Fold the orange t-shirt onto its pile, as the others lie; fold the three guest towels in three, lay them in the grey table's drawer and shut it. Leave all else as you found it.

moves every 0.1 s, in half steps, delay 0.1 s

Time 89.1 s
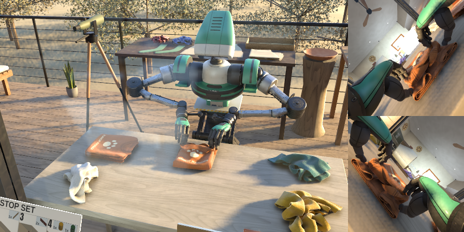C526 R505722622485582445512447416034t515522624i521571625m504571625r487572622l472574609e437679712 L544722609477580445558557558035t515478625i521428625m504429626r487428621l473426609e655691648

R501496502510496491500 L500498500513504502500
R501496502514494485500 L501498502521506501500
R501498504517492482500 L503496503528506501500
R500500506518492479500 L504496507530506503500
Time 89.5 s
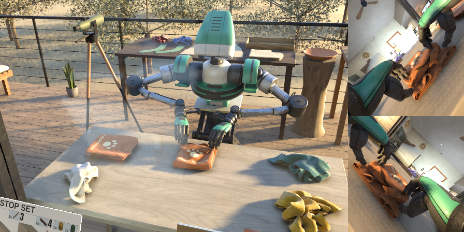C526 R506722623496588453511454412034t515522624i521571625m504571625r487572622l472574609e435676715 L544722610474587458560549564035t515478625i521428625m504429626r487428621l473426609e657687648

R501496508519492481500 L502498508530508503500
R503496510520494485500 L502498508527506500500
R505498509522496489500 L501498510523506494500
R506500511522496495500 L501498515520504489500
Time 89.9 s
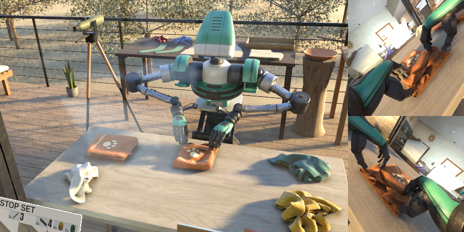C526 R507722625508594467510466407034t515522624i521571625m504571625r487572622l472574609e434672717 L545722613473594477563535569035t515478625i521428625m504429626r487428621l473426609e659683648

R506500513521496501500e501478485 L501500515518504486500
R507502515522496503500e504478480 L501502516516504484500
R507502517520498504500 L504502518514502485500
R508500518518498503500 L506500519515502487500
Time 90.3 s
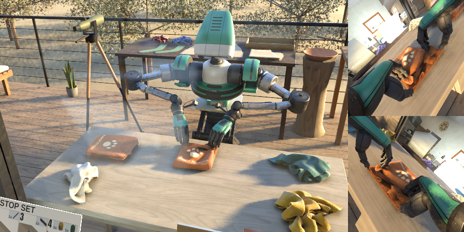C526 R508722628508598480513479403034t515522624i521571625m504571625r487572622l472574609e434669715 L545722616482598488567521571035t515478625i521428625m504429626r487428621l473426609e657682645

R509498520516496503500 L505500522513504489500
R510500524513496502500 L508500525508504491500e498488494
R511500526511498501500 L509500529506504492500
R509500527509498501500 L509500527506502494500
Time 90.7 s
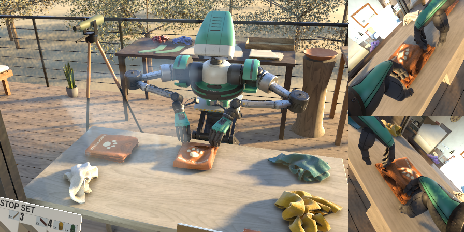C526 R511723634507599492515491402034t515522624i521571625m504571625r487572622l472574609e435667713 L547723622490599497570509570035t515478625i521428625m504429626r487428621l473426609e655679643

R507500523509496501500 L506498523506502494500
R506498519509496501500 L506498517506504494500
R504496511507496502500 L504496511504504494500
R502492508 L504492507503502497500
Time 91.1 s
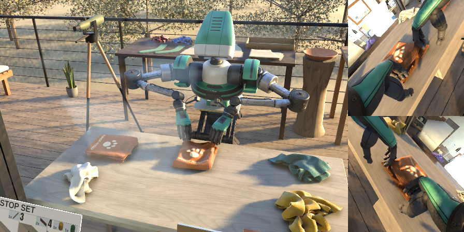C526 R512722638506600498518497402034t515522624i521571625m504571625r487572622l472574609e435666713 L549723626494600501572504569035t515478625i521428625m504429626r487428621l473426609e655679643

R500488506503498501500 L504488505503502497500
R499484504504498501500 L503484503
R499484503 L503484503502504499500
R499486503502498499500 L503486501502504499500
